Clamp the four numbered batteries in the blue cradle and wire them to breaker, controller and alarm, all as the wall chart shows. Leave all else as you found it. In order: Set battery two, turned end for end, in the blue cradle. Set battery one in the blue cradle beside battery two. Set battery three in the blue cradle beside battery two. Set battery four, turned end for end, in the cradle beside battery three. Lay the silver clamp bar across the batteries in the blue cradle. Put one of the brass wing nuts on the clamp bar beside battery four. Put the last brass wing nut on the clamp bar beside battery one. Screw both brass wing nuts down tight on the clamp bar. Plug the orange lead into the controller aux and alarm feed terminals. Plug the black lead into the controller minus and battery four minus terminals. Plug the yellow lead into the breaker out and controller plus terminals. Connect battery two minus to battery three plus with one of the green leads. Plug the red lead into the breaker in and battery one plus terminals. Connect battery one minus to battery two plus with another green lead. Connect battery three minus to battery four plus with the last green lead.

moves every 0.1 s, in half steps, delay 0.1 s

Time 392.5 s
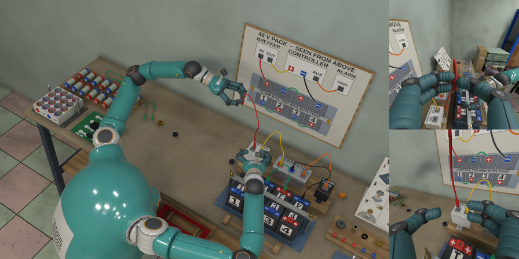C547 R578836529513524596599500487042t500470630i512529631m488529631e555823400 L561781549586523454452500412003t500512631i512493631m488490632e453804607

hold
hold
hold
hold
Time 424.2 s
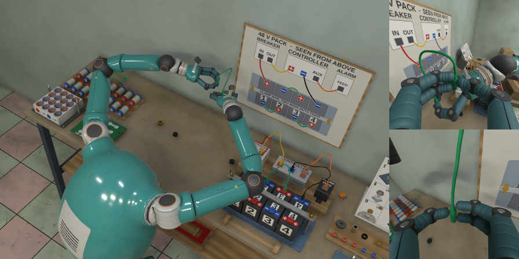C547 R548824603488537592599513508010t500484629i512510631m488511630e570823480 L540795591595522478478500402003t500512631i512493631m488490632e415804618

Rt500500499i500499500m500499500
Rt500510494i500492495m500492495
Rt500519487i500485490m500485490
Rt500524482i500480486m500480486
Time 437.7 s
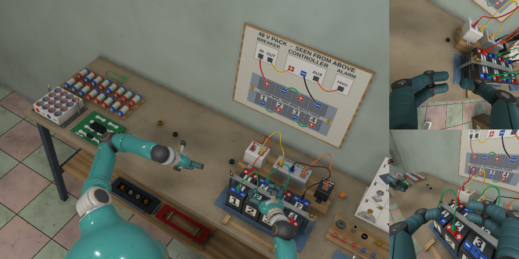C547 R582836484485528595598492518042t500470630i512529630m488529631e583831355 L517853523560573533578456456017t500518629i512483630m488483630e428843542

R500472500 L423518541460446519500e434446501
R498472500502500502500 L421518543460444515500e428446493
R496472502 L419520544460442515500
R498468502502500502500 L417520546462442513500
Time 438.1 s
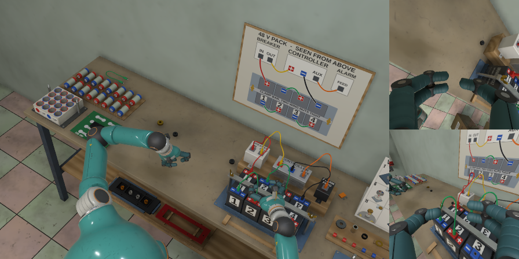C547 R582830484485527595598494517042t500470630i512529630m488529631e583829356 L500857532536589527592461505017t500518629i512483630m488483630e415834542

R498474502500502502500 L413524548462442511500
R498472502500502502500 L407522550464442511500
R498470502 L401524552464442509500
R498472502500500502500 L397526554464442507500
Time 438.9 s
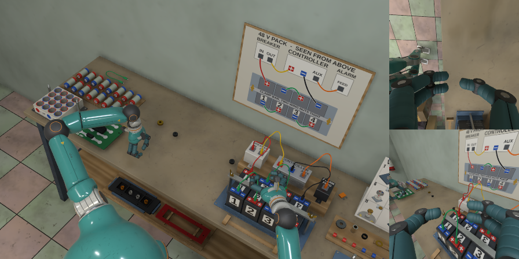C547 R581817485486526596599497515042t500470630i512529630m488529631e583824358 L457868553515599492550499586017t500518629i512483630m488483630e382805523

R498470502500500502500 L383526558486474498500
R498472502 L385528556494490500500
R498472502502502502500 L385530554
R498470502502502502500e498484506 L385530554
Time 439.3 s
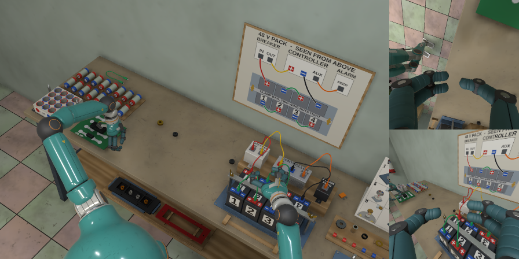C547 R580811485486525596599498515042t500470630i512529630m488529631e583822360 L432874566519597484531509595017t500518629i512483630m488483630e381796516

R498472502e498482508 L385528554
R498472502500500502500e498484506 L389528554
R500480502 L407526546
R498480502500500502500 L431518533
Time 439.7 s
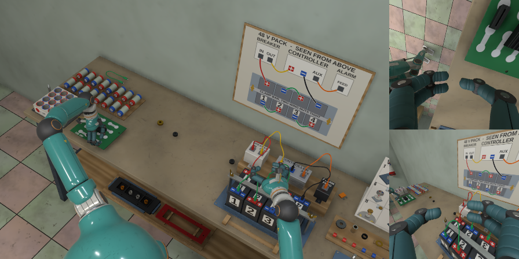C547 R580804486487525596599499514042t500470630i512529630m488529631e583818361 L407880578519597484531510595017t500518629i512483630m488483630e380801518

L462510519
L488502506
hold
hold
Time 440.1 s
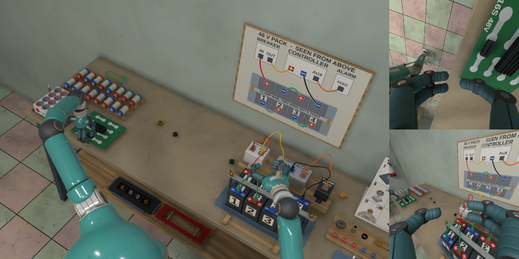C547 R580802486486524596599500514042t500470630i512529630m488529631e583817362 L397883583519597484531510594017t500518629i512483630m488483630e380805521

L500500500
B501502500
B501504499
R500500502 B502506498
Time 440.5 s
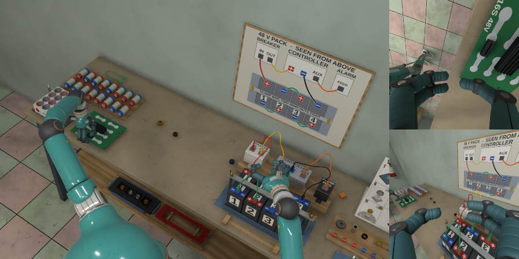C547 R580802486486524596599500514042t500470630i512529630m488529631e583817362 L397882583519597484531509595017t500518629i512483630m488483630e380805521

B503509497
B504512496
B505515495
B506518495
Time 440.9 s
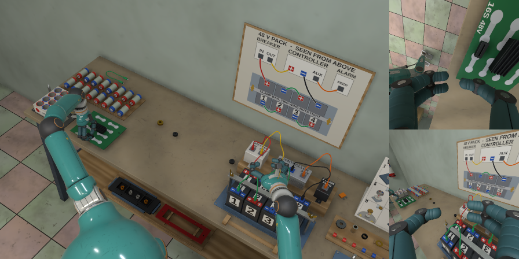C547 R579802489487524596599500513042t500470630i512529630m488529631e581817365 L397882587519597484532509594017t500518629i512483630m488483630e379805525

B506520494
B507522493
B508524493
B508526492
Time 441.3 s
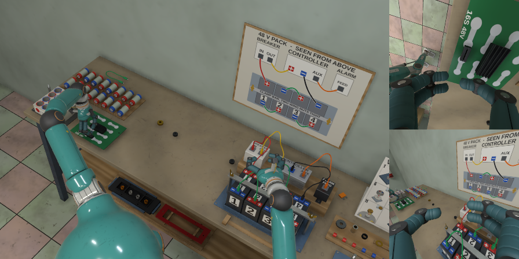C547 R577802495489524596599500511042t500470630i512529630m488529631e576817371 L397882596518597484534509594017t500518629i512483630m488483630e378805535

B509528491
B510531491
B511532491
R500500502 B511533490
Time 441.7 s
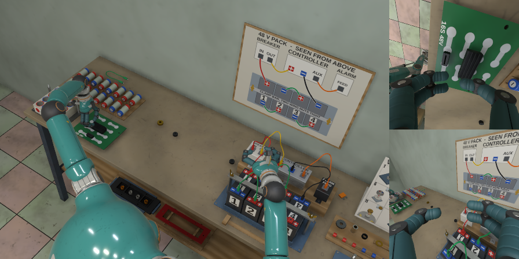C547 R574802503492524597600500509042t500470630i512529630m488529631e570817379 L397882609518597483536509593017t500518629i512483630m488483630e376805549

B511535489
B512537489
B512537489
B512538488
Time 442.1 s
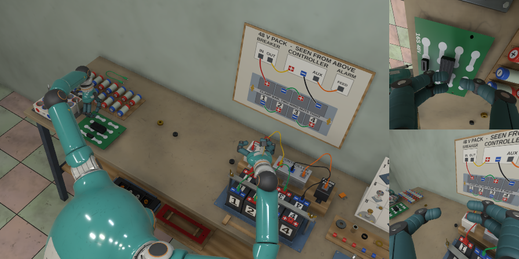C547 R571802514495524597600500505042t500470630i512529630m488529631e563817390 L397882626517597483539509592017t500518629i512483630m488483630e374805566

B513538488
B513539488
B513539488
B513539488
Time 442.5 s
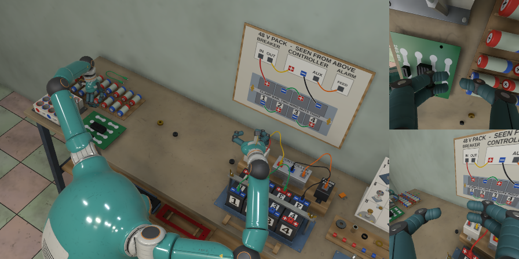C547 R567802526498524597600500502042t500470630i512529630m488529631e555817403 L398882644517597482543509590017t500518629i512483630m488483630e373805585

B513539488
B512539488
B512538488
B512537489
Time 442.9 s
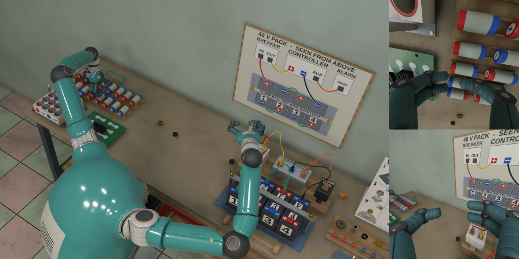C547 R565802539502524597600500498042t500470630i512529630m488529631e548817416 L400882663516597481546509588017t500518629i512483630m488483630e372805604

B512537489
B512536489
B511534490
B511532490
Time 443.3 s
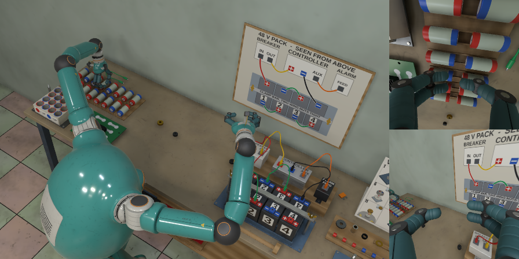C547 R562802550505524597600500495042t500470630i512529630m488529631e541817428 L402882680515597481549509587017t500518629i512483630m488483630e372805623

B510530491
B509529491
B509527492
B508525492
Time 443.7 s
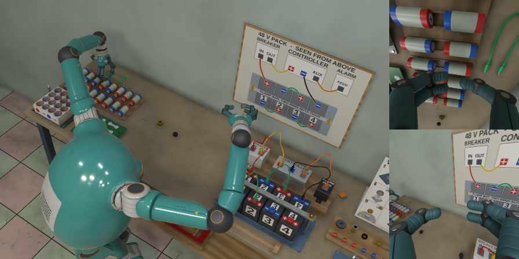C547 R561802560508524597600500492042t500470630i512529630m488529631e536817439 L404882695515597480551510585017t500518629i512483630m488483630e373805638

B507523493
B507520494
B506518495
B505515495
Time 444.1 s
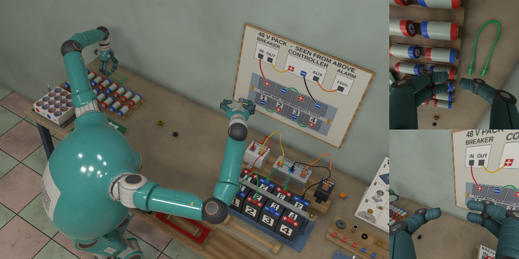C547 R560802568510524596599500490042t500470630i512529630m488529631e533817447 L406883706514597480553510584017t500518629i512483630m488483630e374805650

B504513496
B503510497
B502507498
B501504499
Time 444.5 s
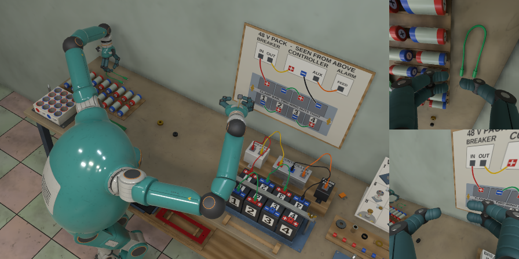C547 R559802572511524596599500488042t500470630i512529630m488529631e531817451 L407883712514597480554510583017t500518629i512483630m488483630e374805656

hold
hold
hold
hold
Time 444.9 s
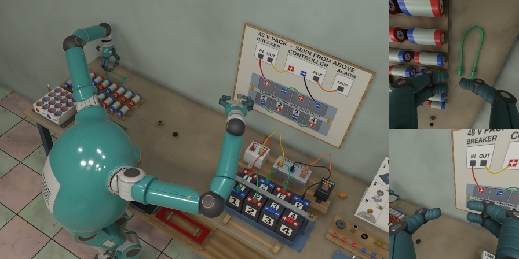C547 R559802573511524596599500488042t500470630i512529630m488529631e530817452 L407882713514597480554509583017t500518629i512483630m488483630e374805657

hold
L528518511
L556534521
L568542525
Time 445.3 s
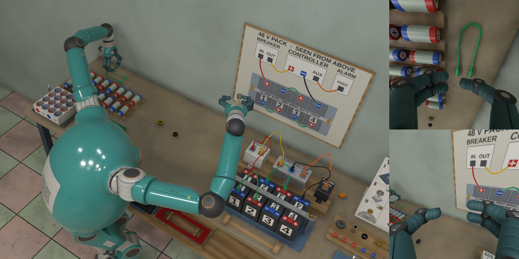C547 R559802572511524596599500488042t500470630i512529630m488529631e530817452 L411885714514597480554510583017t500518629i512483630m488483630e375807658

L564536525
L540522515
L514508504
hold
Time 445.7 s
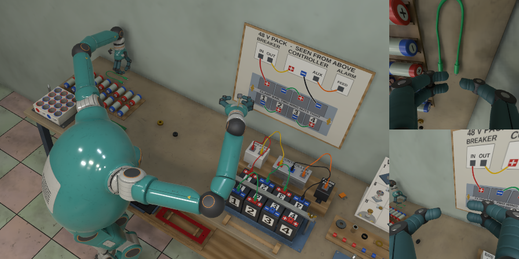C547 R559802573511524596599500488042t500470630i512529630m488529631e530817452 L422891718514597479554510583017t500518629i512483630m488483630e380820665

hold
hold
L498516502
L498530500
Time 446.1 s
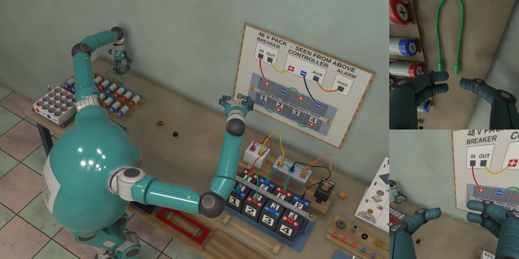C547 R559802573511524596599500488042t500470630i512529630m488529631e530817452 L422891718514597480554509583017t500518629i512483630m488483630e380820665

L498540500500500502500
L498540500
L500534500
L500526500
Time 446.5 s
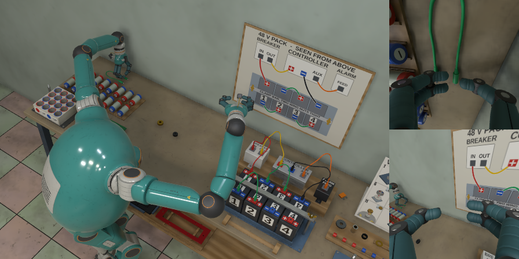C547 R559802573511524596599500488042t500470630i512529630m488529631e530817452 L422900718513597480554510583017t500518629i512483630m488483630e381824666

L498520500
L498516500
L500508500
hold
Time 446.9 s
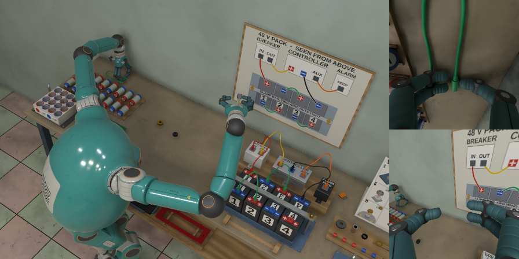C547 R559802573511524596599500488042t500470630i512529630m488529631e530817452 L422903718513597480554510584017t500517629i512483630m488483630e381826666

Lt500501501
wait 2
Lt500496501i500505500m500505500
hold
Lm500505500
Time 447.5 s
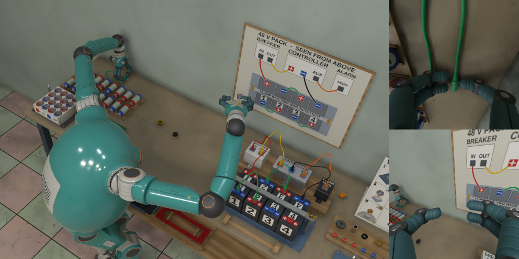C547 R559802573511524596599500488042t500470630i512529630m488529631e530817452 L422903718513597480554510584016t500517629i512483630m488484630e381826666

Lt500497500i500505500m500505500
Lt500497500m500504500
Lt500501500i500504500m500499500
Lt500502500i500504501m500499500
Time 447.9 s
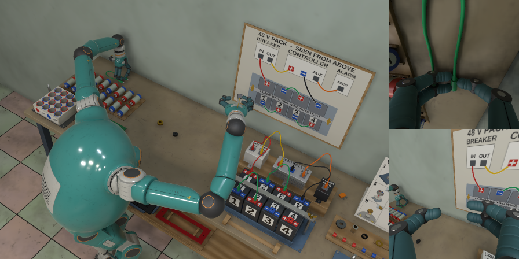C547 R559802573511524596599500488042t500470630i512529630m488529631e530817452 L422903718513597480554510584007t500513630i512489630m488489631e381826666

Lt500496497i500503498m500504498
Lt500486492i500509495m500512494
Lt500479485i500515490m500518489
Lt500478483i500517488m500520487
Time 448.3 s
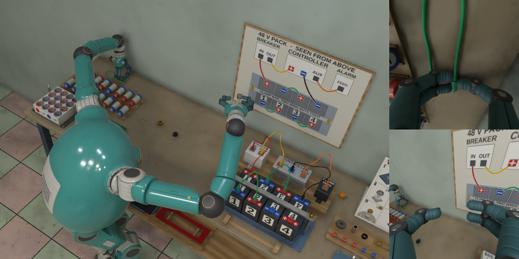C547 R559802573511524596599500488042t500470630i512529630m488529631e530817452 L422903718513597480554510584005t500513629i512491629m488490630e381826666

Lt500478483i500517489
Lm500521487
Lt500477482
Li500517489
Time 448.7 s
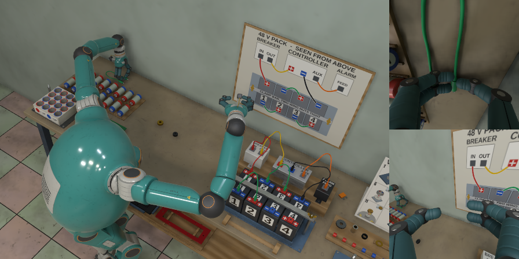C547 R559802573511524596599500488042t500470630i512529630m488529631e530817452 L422903718513597480554510584004t500512629i512492629m488489630e381826666

hold
hold
hold
R500500502 L500492498
R498500504 L500480498
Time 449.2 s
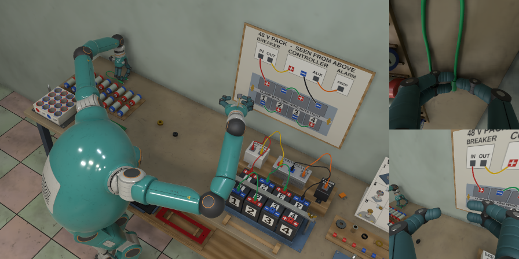C547 R559802573511524596599500488042t500470630i512529630m488529631e530817452 L422903718513597480554510584004t500511629i512492630m488489631e381826666

R498500504 L500468500t500477481i500518488m500522486
R498500502 L502460500
R498500502 L506446498
R498500504 L512430492500504498500
